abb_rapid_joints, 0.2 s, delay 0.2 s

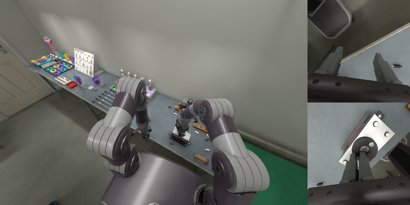R joints -26 33 34 87 0 26 -105, 415 -16 126, -1 0 -100, -76 -65 1, 9. L joints 6 4 58 117 6 2 -61, 272 210 129, 0 0 -100, 76 65 0, 70. Torso joints 794. Base. Camera 14 31 867, 60 26 -76, 39 -92 0
T_ROB_R: MoveAbsJ [-26.0,33.4,34.0,86.9,0.2,26.2,-104.8], vmax, fine, tool0;
T_ROB_R: g_MoveTo 8.9;
T_ROB_L: MoveAbsJ [5.7,3.8,57.5,116.6,5.7,2.0,-60.5], vmax, fine, tool0;
T_ROB_L: g_MoveTo 70.0;
Set_torso [794.2];
Set_base [0.0,0.0,0.0];

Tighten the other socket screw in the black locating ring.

T_ROB_R: MoveAbsJ [-26.1,33.5,33.9,87.0,-0.1,26.2,-49.8], vmax, fine, tool0;
T_ROB_R: g_MoveTo 0.0;
